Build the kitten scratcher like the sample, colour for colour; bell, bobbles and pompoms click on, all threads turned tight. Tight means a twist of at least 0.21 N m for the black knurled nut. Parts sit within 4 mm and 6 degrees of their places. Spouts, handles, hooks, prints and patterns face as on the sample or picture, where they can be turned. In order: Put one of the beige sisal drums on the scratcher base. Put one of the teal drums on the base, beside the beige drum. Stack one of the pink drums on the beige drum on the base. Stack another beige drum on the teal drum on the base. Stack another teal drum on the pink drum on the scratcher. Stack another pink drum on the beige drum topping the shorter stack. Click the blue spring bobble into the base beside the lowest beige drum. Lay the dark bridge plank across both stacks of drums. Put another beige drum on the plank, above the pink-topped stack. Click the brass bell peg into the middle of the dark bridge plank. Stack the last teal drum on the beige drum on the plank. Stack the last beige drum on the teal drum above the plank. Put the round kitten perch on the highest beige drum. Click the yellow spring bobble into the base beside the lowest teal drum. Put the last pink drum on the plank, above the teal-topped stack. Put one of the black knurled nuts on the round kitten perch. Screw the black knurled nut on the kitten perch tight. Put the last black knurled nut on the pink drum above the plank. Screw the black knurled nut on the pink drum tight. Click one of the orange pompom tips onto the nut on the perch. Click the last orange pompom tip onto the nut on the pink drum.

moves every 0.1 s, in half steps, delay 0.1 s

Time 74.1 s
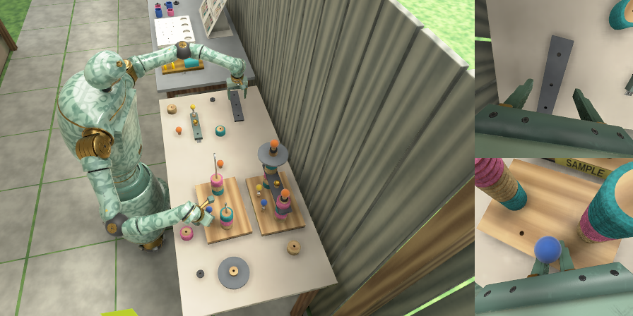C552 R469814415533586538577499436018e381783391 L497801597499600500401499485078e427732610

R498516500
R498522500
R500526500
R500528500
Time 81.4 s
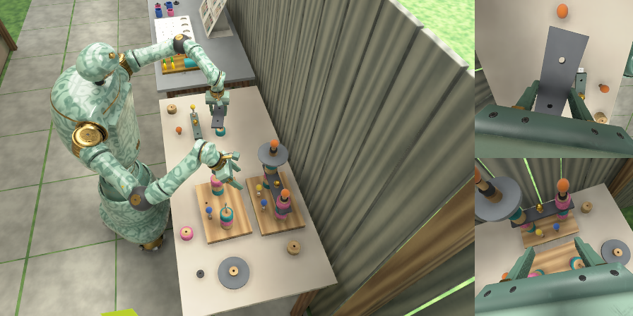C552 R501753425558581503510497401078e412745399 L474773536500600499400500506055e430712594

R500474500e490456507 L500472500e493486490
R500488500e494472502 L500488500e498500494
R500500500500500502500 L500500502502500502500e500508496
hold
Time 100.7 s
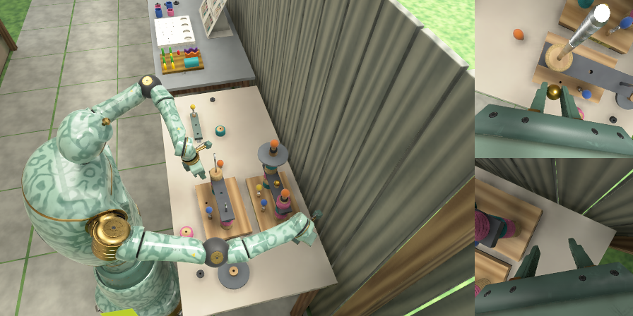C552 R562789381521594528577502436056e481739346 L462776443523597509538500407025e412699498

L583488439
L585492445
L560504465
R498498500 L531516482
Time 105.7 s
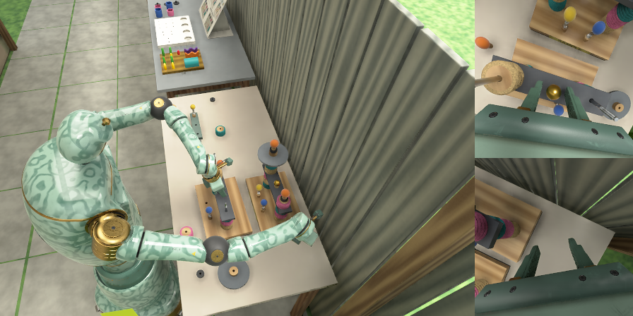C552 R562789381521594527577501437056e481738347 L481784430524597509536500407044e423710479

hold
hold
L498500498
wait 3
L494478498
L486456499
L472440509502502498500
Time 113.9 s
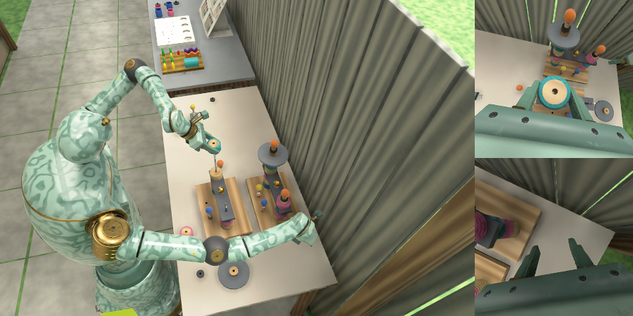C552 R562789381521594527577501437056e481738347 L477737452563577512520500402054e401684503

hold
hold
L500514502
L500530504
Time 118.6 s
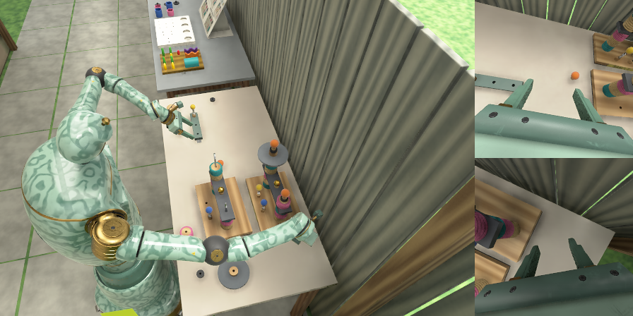C552 R562789381521594527577501437056e481738347 L443779513566574512518499402078e344715532

L457526600500494500500
L455526599500494500500
L453528599500494500500
L451528601500494502500
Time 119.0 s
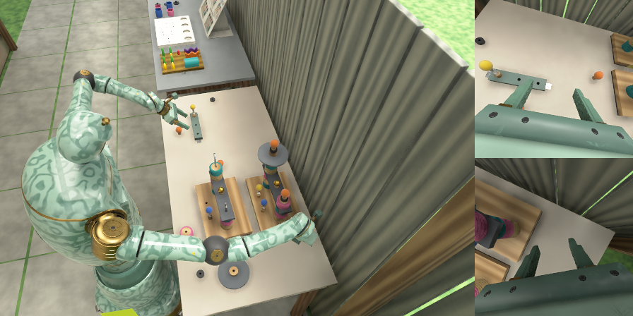C552 R562789381521594527577501437056e481738347 L433785534566574514522499402078e331718530

L451528601500492502500
L451528599502492502500
L449528599502492502500
L449526601500494502500
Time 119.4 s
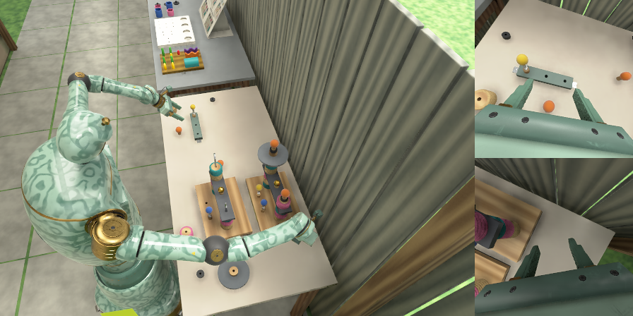C552 R562789381521594527577501437056e481738347 L423791555564575517527499404078e325719528

L449528601500494502500
L451528599500492502500
L451528599500492504500
L453526597500492502500
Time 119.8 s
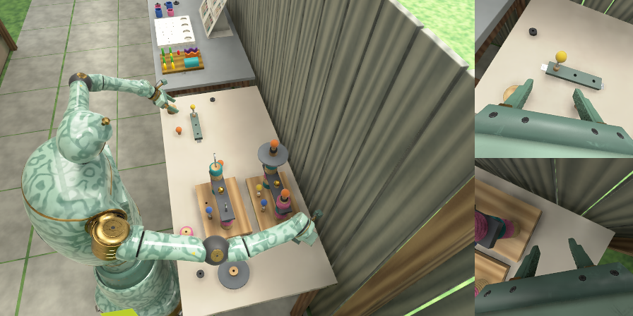C552 R562789381521594527577501437056e481738347 L412797577562576520532499405078e325720529

L457524588500494502500
L465520566
L478512541502496500500
L489504521
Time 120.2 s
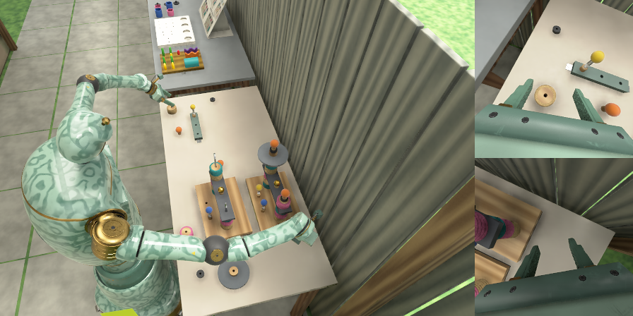C552 R562789381521594527577501437056e481738347 L404802593560577522535499406078e332724530

hold
hold
L500500498
L500506498
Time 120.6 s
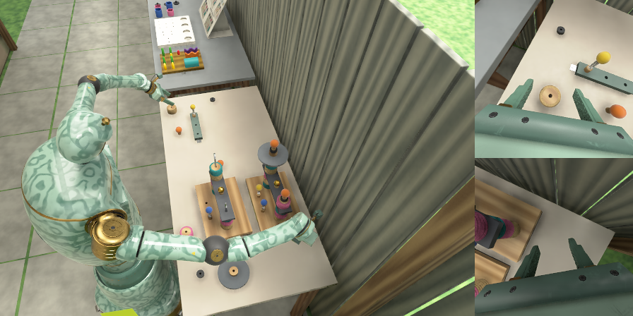C552 R562789381521594527577501437056e481738347 L403802594560576523536500407078e333725530

L500532498498500502500
L500560498498502504500
L500576498e530554496
L500574500e526562491
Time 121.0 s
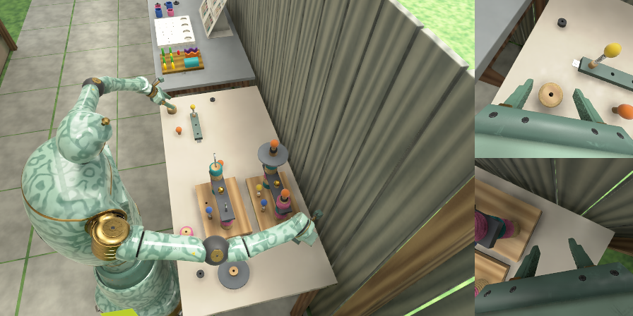C552 R562789381521594527577501437056e481738347 L403811594559578522536500407078e336728531

L496556500
L498532500
L500514498
hold
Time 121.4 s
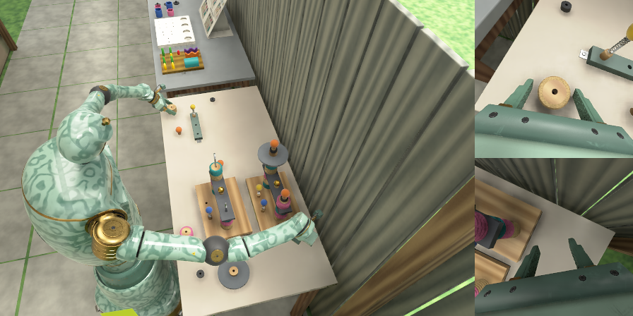C552 R562789381521594527577501437056e481738347 L403821594559578522536500407078e341738529

hold
L498498500500500500464
hold
L500498500
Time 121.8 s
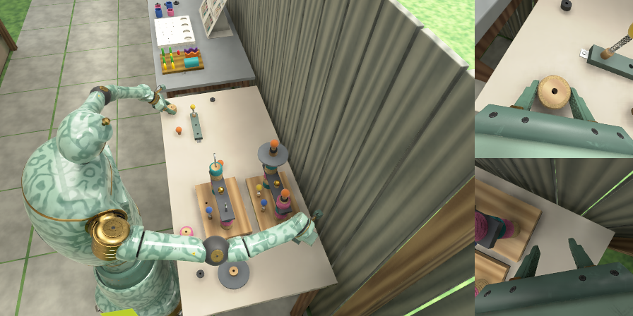C552 R562789381521594527577501437056e481738347 L403821594559578522536500407055e341738529

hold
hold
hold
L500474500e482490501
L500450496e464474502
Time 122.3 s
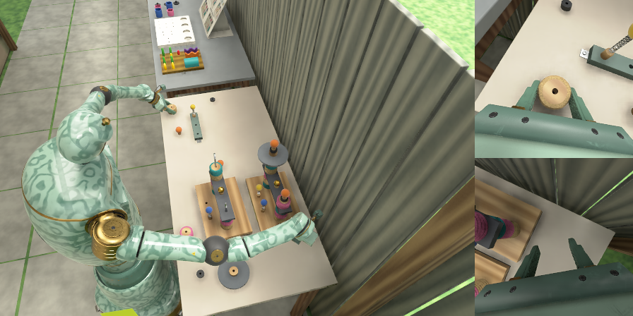C552 R562789381521594527577501437056e481738347 L403821594559578522536500407055e341738529

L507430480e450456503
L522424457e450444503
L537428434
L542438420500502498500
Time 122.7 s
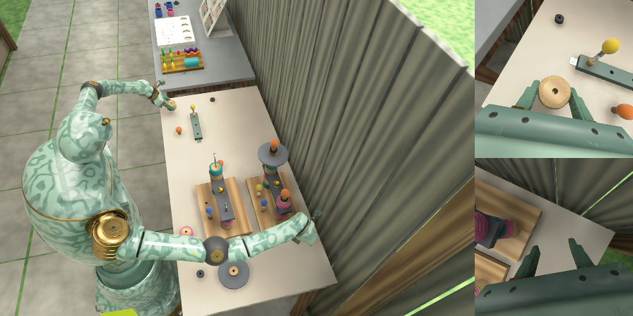C552 R562789381521594527577501437056e481739347 L405809590559578523536500407056e332730530

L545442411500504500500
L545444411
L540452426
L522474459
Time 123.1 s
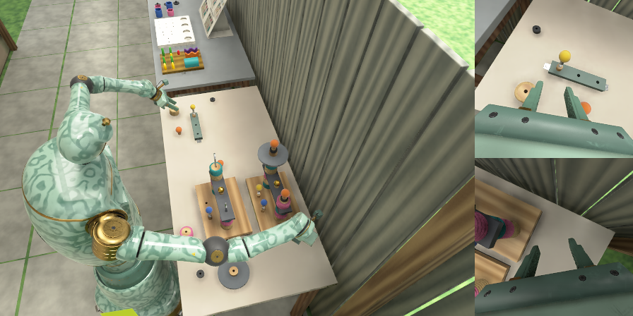C552 R562789381521594527577501437056e481739346 L415796573559578522535500406042e325723528

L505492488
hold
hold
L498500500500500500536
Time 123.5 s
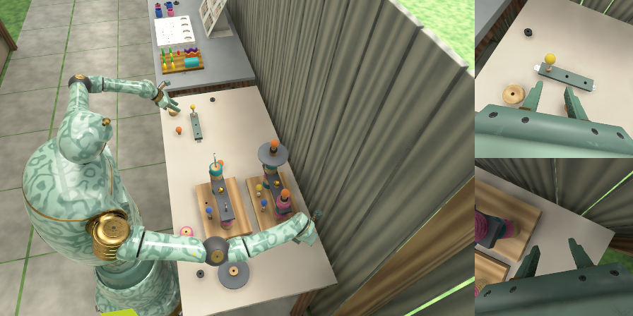C552 R562789381521594527577501437056e481739347 L418793568559578522534500406042e324722528

L493504512500502500500
L486510529500506500500
L475520551500510500500
L464528570500514498500
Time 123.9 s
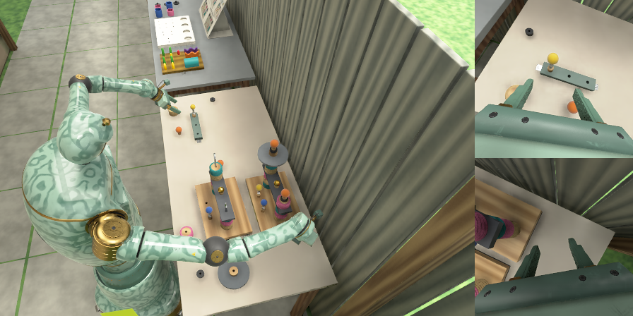C552 R562789381521594527577501437056e481739346 L416794570559578521533500405078e325722528

L460532576500516498500
L462530572502516498500
L473522554502512498500
L482512535
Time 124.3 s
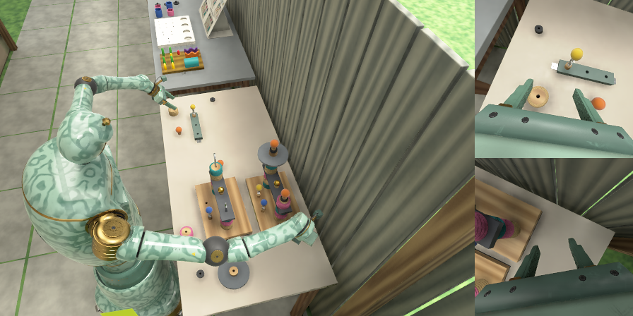C552 R562789381521594527577501437056e481739346 L409800585562577514522500403078e330727529

L491504517500502500500
hold
hold
hold
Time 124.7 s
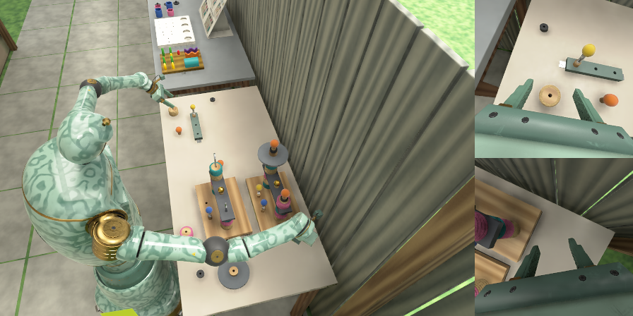C552 R562789381521594527577501437056e481739346 L406802590563577512519500402078e333729530

L500530500
L500562500
L500580500
L500574500502500500500e529558488
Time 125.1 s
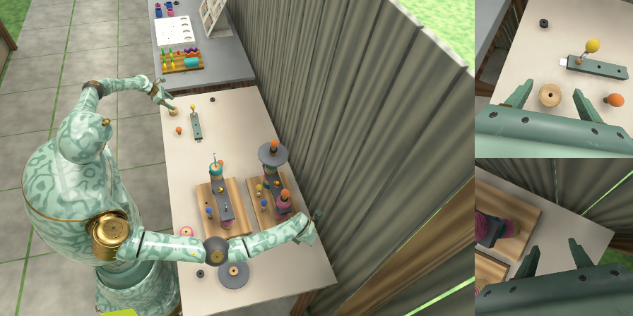C552 R562789381521594527577501437056e481739346 L406808590563577512519500402078e336733530

L498554498e519550489
L496534498e512532491
L500514498
L500504500
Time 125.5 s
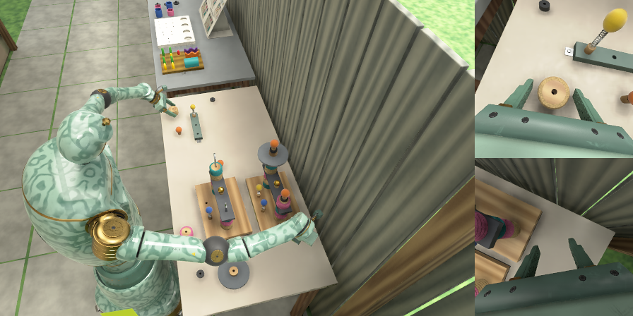C552 R562789381521594527577501437056e481739347 L406820590563577512519500402078e341743528

hold
L500498500500500500464
hold
hold
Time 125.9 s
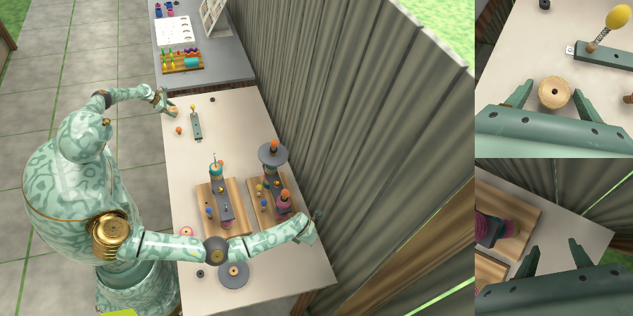C552 R562789381521594527577501437056e481739347 L406821590563577513519500402070e341743528

hold
hold
hold
L498476500
L500450496e468474508
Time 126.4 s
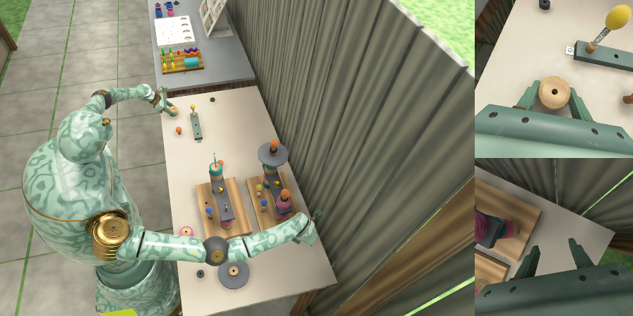C552 R562789381521594527577501437056e481739347 L406821590563577512519500402054e341743528

L509430481
L520422461
L531424438
L538434422
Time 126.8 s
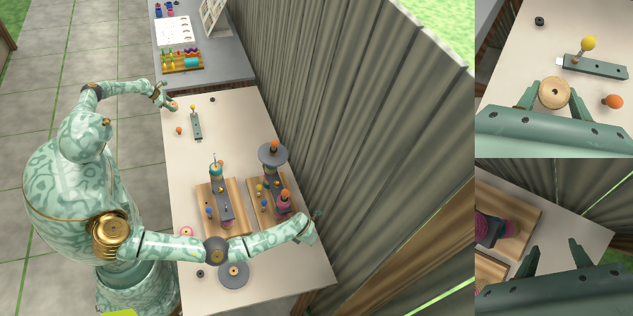C552 R562789381521594527577501437056e481739346 L409807585562577513520501402054e333734529

L544440416
L546440415
L546440415
L544440416
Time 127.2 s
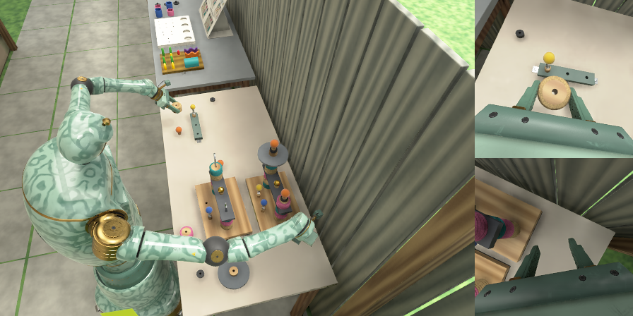C552 R562789381521594527577501437056e481739346 L418794568563577513519501402054e325725528

L544440416
L544442418
L544442416
L544440416
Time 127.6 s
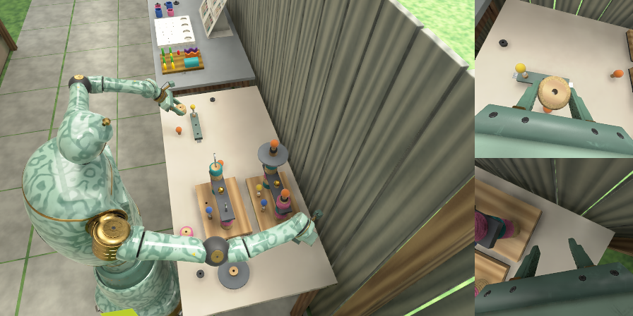C552 R562789381521594527577501437056e481739346 L428781550563577513519501402054e324723528

L544440416
L544442416
L544442418
L544442418e555506511
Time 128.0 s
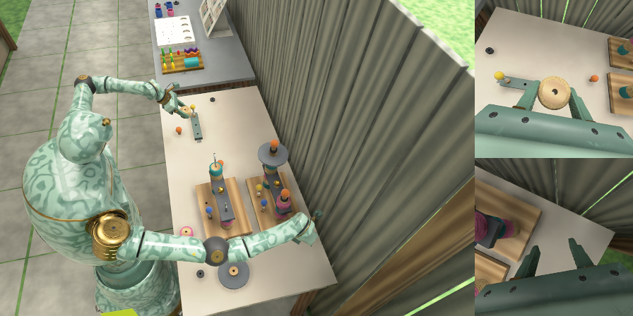C552 R562789381521594527577501437056e481739346 L437769533563577513519501402054e329724530

L544440418
L544440416
L544440416
L544440416
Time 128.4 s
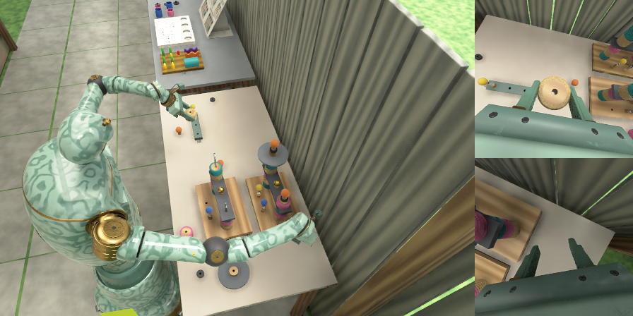C552 R562789381521594527577501437056e481739346 L447757516563577513519501402054e342725532

L544440416
L544442418
L542444420
L536448426
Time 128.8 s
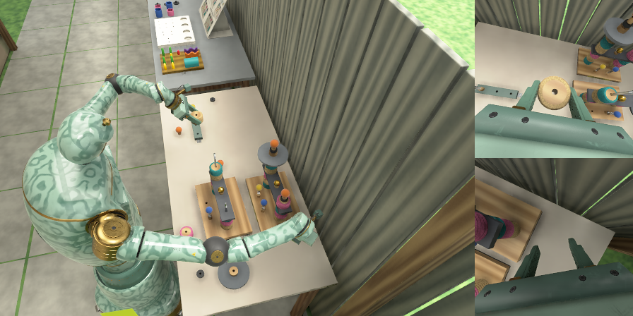C552 R562789381521594527577501437056e481739346 L456745498563577513519501402054e362723531

L527460444
L518474463
L507488482
hold
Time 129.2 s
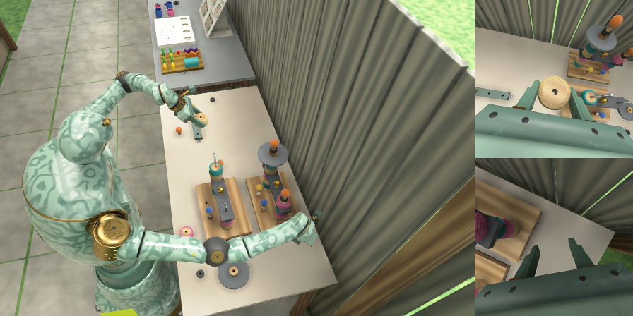C552 R563789381521594527577501437056e481739346 L462737488563577513519501402054e376717528

L498498500
hold
hold
B500505495
B500515486
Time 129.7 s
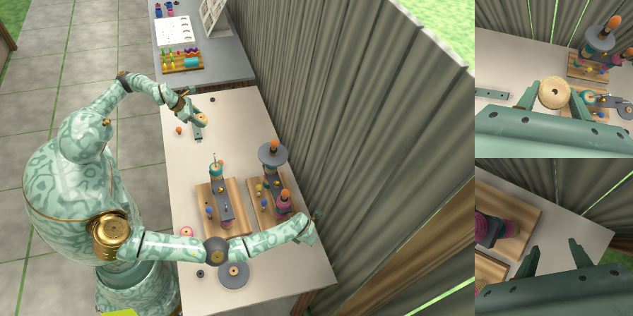C552 R562789381521594527577501437056e481739346 L462737488563577512519500402054e377717528

B501526476
B502536467
B502544458
B502552451
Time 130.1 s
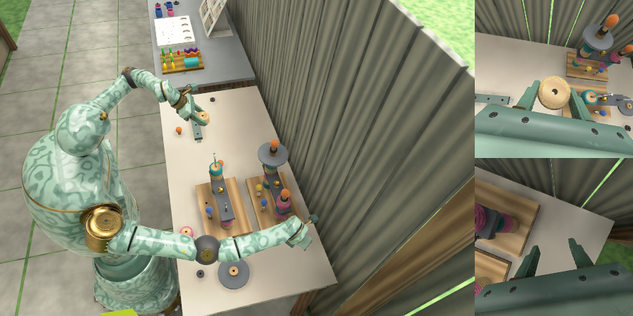C552 R556789376523594526572501431056e474739348 L464737491563577508511501401054e381717535

B503557446
B504560443
B504563440
B504563440
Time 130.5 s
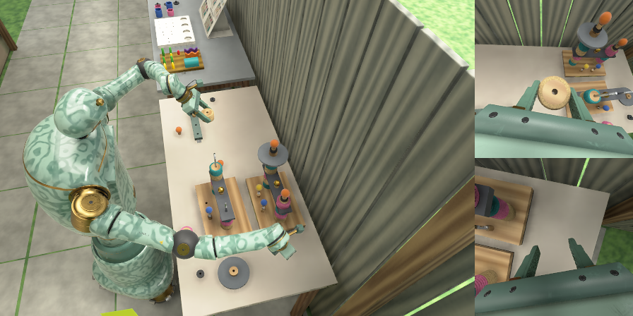C552 R541789368527594522560501420056e457739352 L469737495564577497495500400054e394717552

B504561442
B503556447
B503551452
B502543459
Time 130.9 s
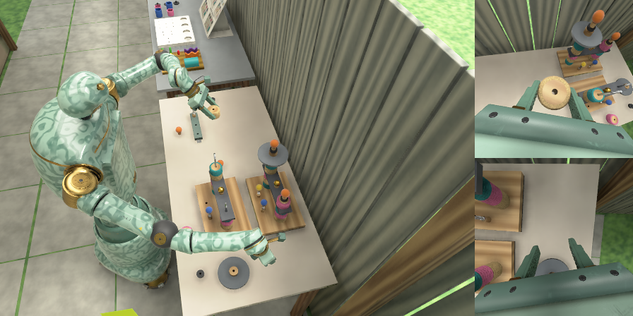C552 R525789362530594517546501411056e439739361 L475737500563577487479500402054e411717568

B501535467
B501524477
B501514487
hold
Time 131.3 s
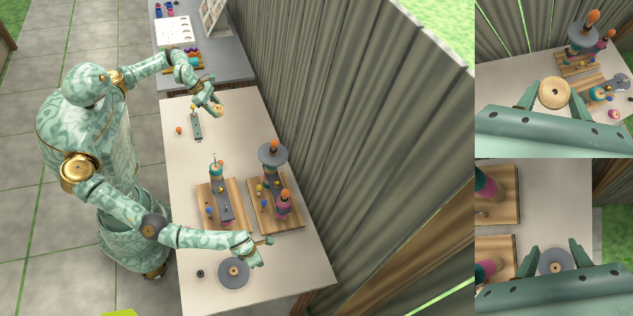C552 R517789360532594514538501408056e429739367 L479737501561577481470500404054e422717576

hold
L498498498
hold
hold
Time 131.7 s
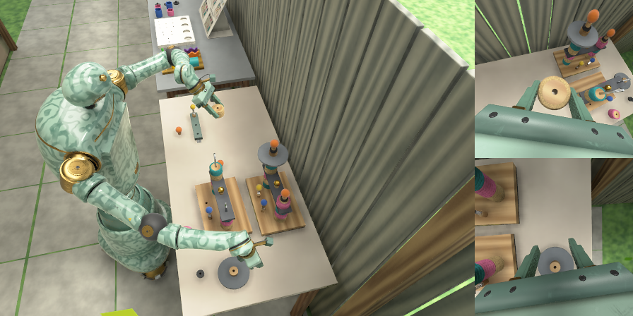C552 R517789359532594514538501408056e428739367 L479737501561577481470500405054e423717576

hold
hold
R486506499 L497498484
R472514496 L496496464
R449530491500502500500 L494494432
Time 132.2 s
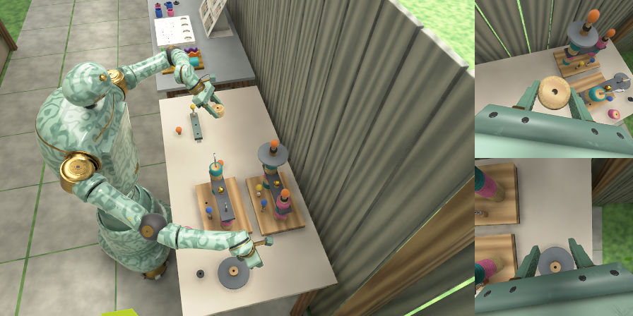C552 R516790360532594514538501408056e427740366 L479737500561577481470500404054e423717576

R431538490500504500500 L493492408500502500500
R423542488500504500500 L492492396
R427538490 L492492394500502498500
R444530493502502500500 L492492392
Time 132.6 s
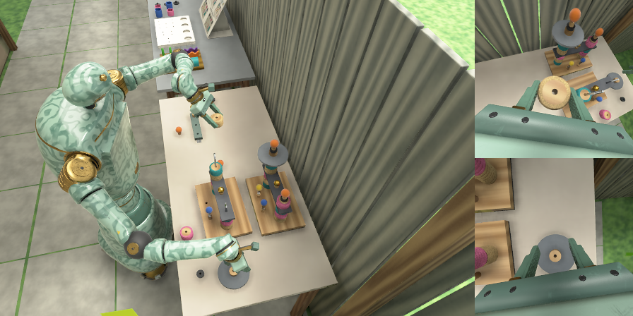C552 R504797357532594512536499407056e414751355 L478736483561577481470501405054e433713562

R464518496 L492492392498504500500
R482508499 L492492394
L493494400e517490409
L494506430e511504435
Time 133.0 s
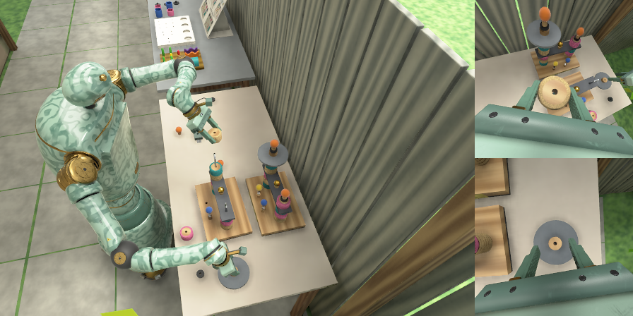C552 R495801356533594512535500406056e405754349 L477735460560577480468500405054e440708542

L496516466e506518468
L500514492e504516492
R500498502 Le500504500
hold
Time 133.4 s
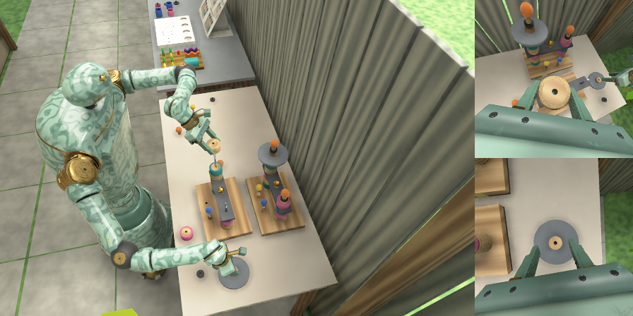C552 R495801356533594512535500406056e405754349 L477737451561577480468500405054e441710533

hold
L498516502
L498530502502502500500
L498534502
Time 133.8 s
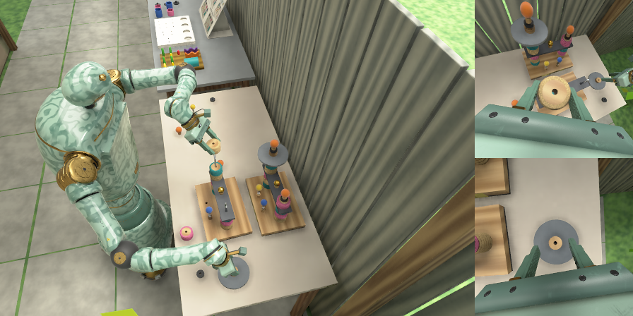C552 R495801356533594512535500406056e405754349 L477738451561577480468500405054e441710533

L498528500
L498520500
L498510500
L498504500
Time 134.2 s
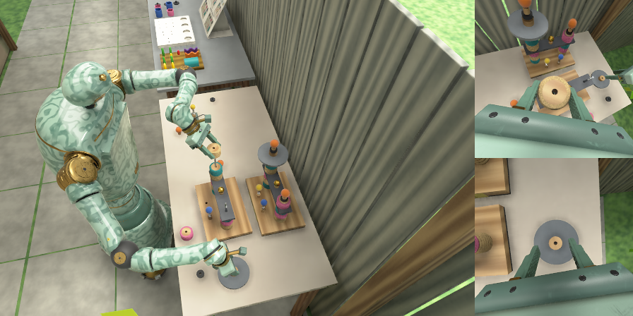C552 R495801356533594512535500406056e405754349 L477745451560577480467501406054e442714533

hold
hold
R500530500 L500512500
R500560500500502500500 L500530500
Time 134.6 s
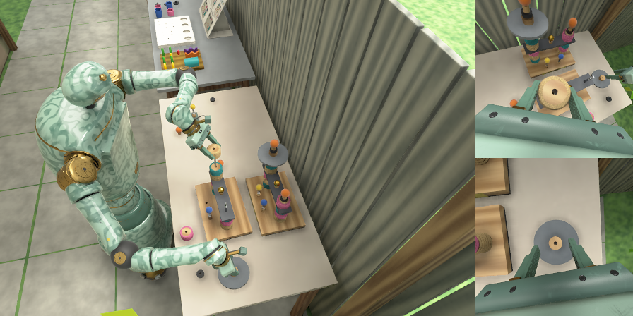C552 R495801356533594512535500406056e405754349 L476745451560577480467501406054e442715533

R500574500 L500556502
R500566500 L498574502
R498546500 L496578500
R498528500498500500466 L498570500
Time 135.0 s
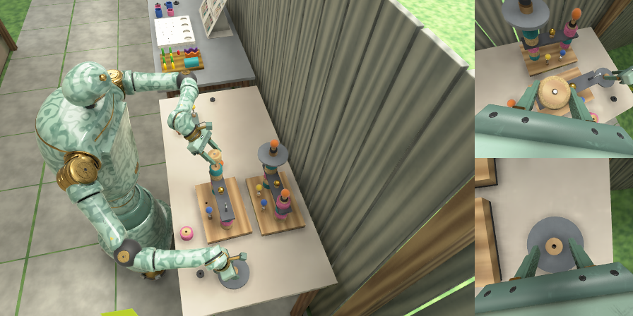C552 R495815356532594512534500406056e405759353 L477756451560577480467501406054e441722534

R498512500 L498544500
L498524500500500502520
L498508500
L500502500500500500500
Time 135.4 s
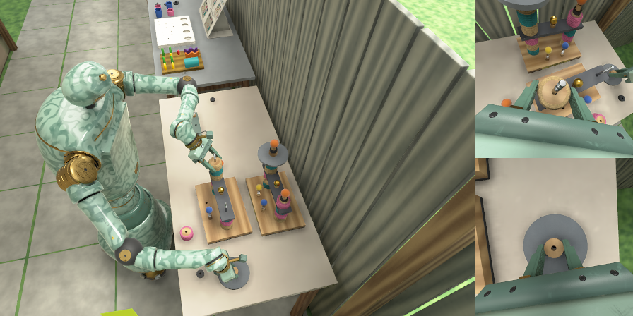C552 R495819356532594512534500406035e406760354 L476767451560577480467501406073e441729534

hold
hold
hold
R498480500 L488484505
